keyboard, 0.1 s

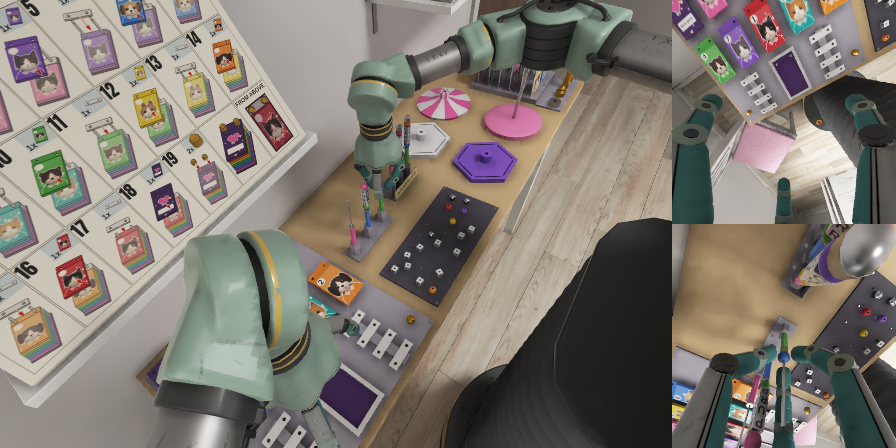R 15 582 544, 0 100 0, 80 0 -60, 20, tips 0 -18 147, 15 9 146, -16 9 147. L -91 443 109, 0 100 0, 60 0 80, 142, tips 0 82 147, 71 -41 147, -71 -41 147. Camera 699, -11 79 61, 99 14 0

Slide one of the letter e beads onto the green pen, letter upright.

R> r19
